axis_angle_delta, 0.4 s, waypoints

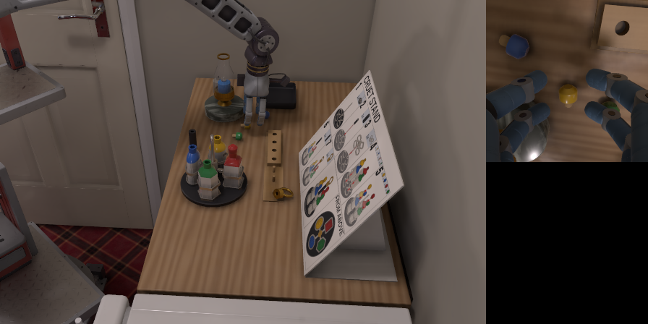R 394 681 47, -9 0 -100, 72 -69 -7, 36, tips 18 -26 146, 18 26 147, -18 26 147, -18 -26 147. Base. Camera 1194 -200 827, -54 56 -62, 72 69 0

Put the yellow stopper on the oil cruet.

position: 0.0 0.0 -0.8; rotation: 0.89 -0.47 0.01 0.3; thumb: 0.0 0.0 0.0; index: 0.0 0.0 0.0; middle: 0.0 0.0 0.0; ring: 0.0 0.0 0.0
